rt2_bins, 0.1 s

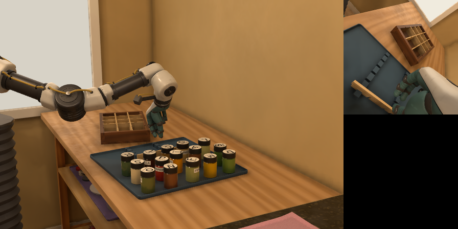R 435 -618 109, 13 -13 -98, 40 91 -7, 12, tips 15 34 124, 24 60 125, 6 60 125, -10 40 66, -21 39 60. Base. Camera -860 -1678 637, 76 59 -26, 61 -79 -1

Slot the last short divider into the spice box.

0 128 128 122 128 128 128 224 128 128 128 128 128 128 128 128 128 128 128 128 128 128 128 128 128 128
